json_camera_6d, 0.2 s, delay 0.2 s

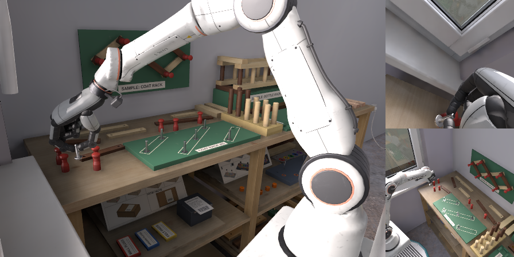R -345 65 861, -10 85 52, -96 6 -28, 0, tips 24 52 154, 26 78 157, 9 63 92, -14 58 82, -30 58 75. Base. Camera 444, 3 -94 -34
{"arm": {"position": [-0.345, 0.065, 0.861], "rotation": [0.268, 0.530, -0.805, -0.959, 0.064, -0.277], "gripper": 0.000, "thumb": [0.024, 0.052, 0.154], "index": [0.026, 0.078, 0.157], "middle": [0.009, 0.063, 0.092], "ring": [-0.014, 0.058, 0.082], "little": [-0.030, 0.058, 0.075]}, "base": [0.000, 0.000, 0.000]}

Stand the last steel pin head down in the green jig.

{"arm": {"position": [-0.272, 0.031, 0.910], "rotation": [0.127, 0.533, -0.837, -0.990, 0.011, -0.143], "gripper": 0.000, "thumb": [0.024, 0.055, 0.153], "index": [0.027, 0.075, 0.155], "middle": [0.009, 0.064, 0.092], "ring": [-0.015, 0.060, 0.082], "little": [-0.030, 0.059, 0.074]}, "base": [0.000, 0.000, 0.000]}
